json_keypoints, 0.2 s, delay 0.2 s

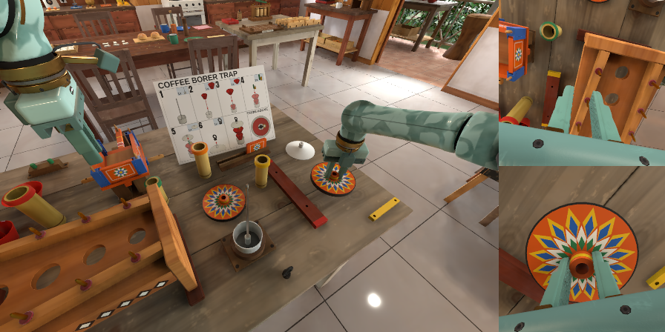R 604 -271 72, 0 0 -100, -11 -99 0, 27. L 434 275 315, 0 0 -100, -87 -49 0, 22. Base. Head 0 45. Camera 167 0 548, 71 0 -71, 0 -100 0
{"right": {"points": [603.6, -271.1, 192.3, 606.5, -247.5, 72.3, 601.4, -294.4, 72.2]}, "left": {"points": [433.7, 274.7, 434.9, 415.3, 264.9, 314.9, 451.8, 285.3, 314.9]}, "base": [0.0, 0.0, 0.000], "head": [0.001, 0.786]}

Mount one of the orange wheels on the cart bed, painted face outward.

{"right": {"points": [560.3, -216.9, 233.4, 561.8, -207.3, 113.3, 560.3, -227.7, 113.5]}, "left": {"points": [433.8, 274.7, 434.8, 415.4, 265.0, 314.8, 451.8, 285.4, 314.8]}, "base": [0.0, -0.1, 0.000]}
